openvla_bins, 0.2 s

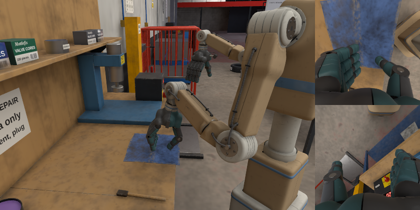R 303 -203 1466, 2 93 38, -78 25 -58, 156, tips 0 -96 181, 43 93 184, 14 93 184, -14 93 184, -43 93 184. L 23 175 979, -20 89 41, 97 23 -3, 47, tips 0 38 181, 43 -35 184, 14 -35 184, -14 -35 184, -43 -35 184. Camera 596, -1 -93 -38

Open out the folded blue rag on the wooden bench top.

128 128 128 128 128 128 255 128 128 128 128 128 128 128 128 128 128 128 128 128 128 128 157 136 111 130 121 140 77 128 128 128 128 128 128 128 128 128 128 128 128 128 128 128
